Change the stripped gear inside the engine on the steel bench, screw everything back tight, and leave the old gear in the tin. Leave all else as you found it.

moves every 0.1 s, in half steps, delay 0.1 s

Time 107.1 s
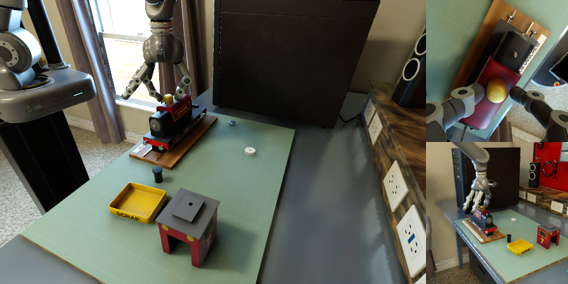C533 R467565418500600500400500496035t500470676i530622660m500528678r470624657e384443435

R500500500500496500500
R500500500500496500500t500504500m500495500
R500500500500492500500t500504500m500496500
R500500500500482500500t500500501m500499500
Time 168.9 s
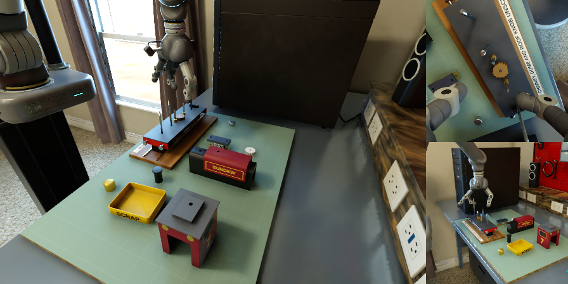C533 R474568431500600500438500579063t500448676i530625657m500534661r470625657e391447415

R498524502t500512484m500499499
R498510498500500500500t500510492i500499501m500497499
Rt500508500i500496504m500488495r500497502
Rt500498501i500499500m500501500r500500499
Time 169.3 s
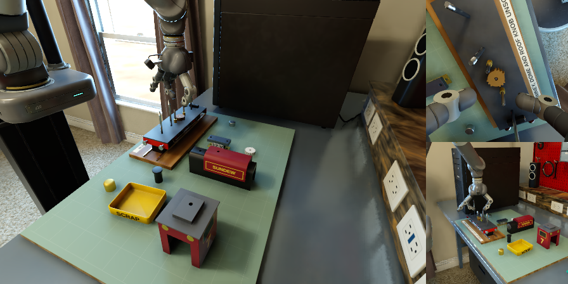C533 R472575432500600500436500576045t500464661i530625657m500532660r470624657e394448416

Rt500499496m500503501r500501499
R500510500t500499496i500503497
R500528500i500503497
R502546500t500500499i500503497
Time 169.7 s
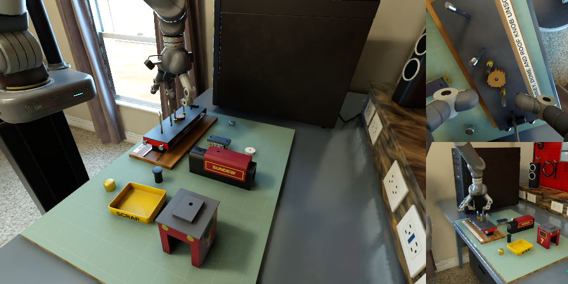C533 R472576432500600500436501577044t500465659i530620661m500532660r470625657e394448415

R502556500i500503497
R500550500i500503497
R498536500i500503497
R498526500
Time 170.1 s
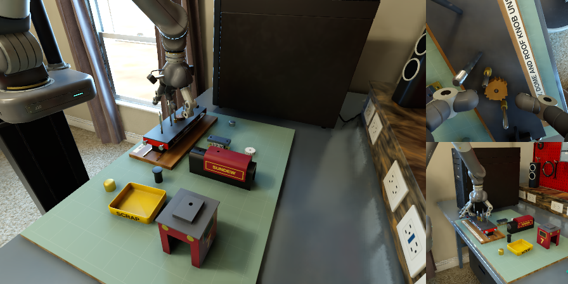C533 R473587432500600500436500576045t500465658i530619662m500533660r470625657e401452414

R500522500i500503497
R500514500
hold
hold
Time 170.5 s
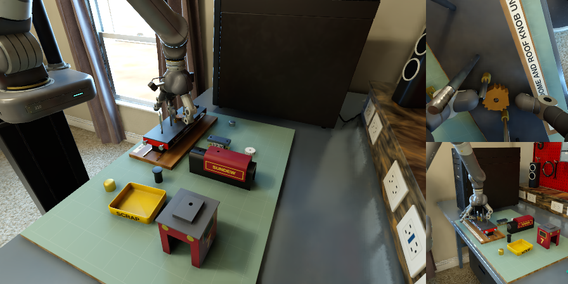C533 R473592432500600500436500576045t500465658i530616664m500533659r470625657e404454413

R500502500t500507500i500509492m500496501
hold
Rm500496501
Rt500504500m500495501
